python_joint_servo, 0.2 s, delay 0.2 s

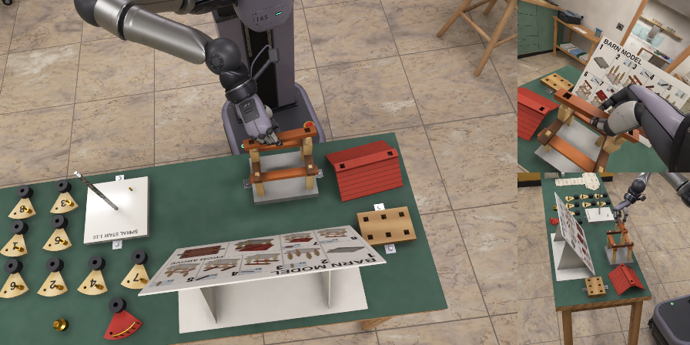R joints 144 54 48 117 86 46 -98, 518 -100 213, 12 40 -91, 99 -16 5, 6, tips 13 26 104, 13 51 105, 6 38 52, -8 37 47. Torso joints 680. Base. Camera 946 -204 958, -44 5 -90, 29 95 -9
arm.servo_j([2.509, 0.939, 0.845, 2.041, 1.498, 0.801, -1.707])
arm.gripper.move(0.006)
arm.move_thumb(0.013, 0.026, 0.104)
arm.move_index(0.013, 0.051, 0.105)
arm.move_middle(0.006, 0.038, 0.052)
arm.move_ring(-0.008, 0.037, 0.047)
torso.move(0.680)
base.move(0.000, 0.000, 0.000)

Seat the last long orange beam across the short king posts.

arm.servo_j([2.524, 0.935, 0.856, 2.029, 1.532, 0.818, -1.729])
arm.gripper.move(0.000)
arm.move_thumb(0.015, 0.043, 0.098)
arm.move_index(0.016, 0.035, 0.098)
